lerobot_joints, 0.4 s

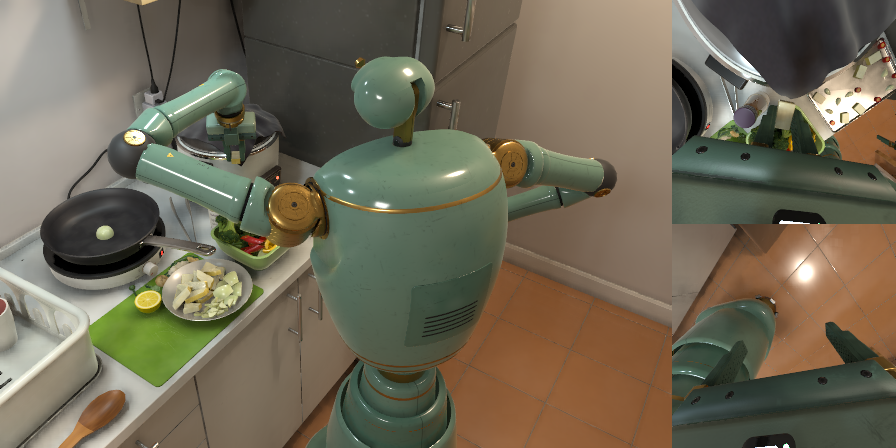R joints -16 74 -37 136 50 -77 85, 182 -321 711, 0 0 -100, 0 -100 0, 110. L joints 132 56 -107 118 131 -96 70, 468 238 1079, 23 -8 -97, -32 -95 1, 21. Torso joints 287. Base. Camera -798 551 1869, 71 -33 -61, -41 -91 1
{"right_j1.pos": -16.2, "right_j2.pos": 74.3, "right_j3.pos": -36.9, "right_j4.pos": 136.2, "right_j5.pos": 50.2, "right_j6.pos": -76.6, "right_j7.pos": 84.6, "right_grip.pos": 100, "left_j1.pos": 132.4, "left_j2.pos": 56.5, "left_j3.pos": -107.4, "left_j4.pos": 117.7, "left_j5.pos": 131.0, "left_j6.pos": -96.4, "left_j7.pos": 70.1, "left_grip.pos": 19, "t1.pos": 287.2, "forward.pos": 0.0, "left.pos": 0.0, "turn_left.pos": 0.0}

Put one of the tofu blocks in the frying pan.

{"right_j1.pos": -16.1, "right_j2.pos": 74.2, "right_j3.pos": -37.0, "right_j4.pos": 136.2, "right_j5.pos": 50.2, "right_j6.pos": -76.7, "right_j7.pos": 84.6, "right_grip.pos": 100, "left_j1.pos": 131.5, "left_j2.pos": 68.1, "left_j3.pos": -106.5, "left_j4.pos": 109.8, "left_j5.pos": 133.1, "left_j6.pos": -103.6, "left_j7.pos": 54.4, "left_grip.pos": 19, "t1.pos": 287.2, "forward.pos": 0.0, "left.pos": 0.1, "turn_left.pos": 0.0}
